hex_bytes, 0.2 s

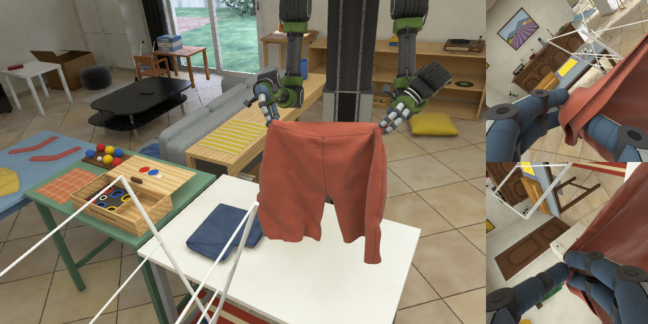R 40 507 1072, 6 47 -88, 42 79 45, 0, tips 0 -6 141, 12 7 144, -12 6 145. L 362 506 957, -68 21 -71, -39 71 58, 0, tips 0 5 142, 12 -7 144, -12 -6 144. Base. Camera 1852, -5 52 85, 100 9 0

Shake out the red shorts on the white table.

7F18067D5800800800FFF8008008008008008008008008008118077D4800800800FFF800800800800800800800800800800800800
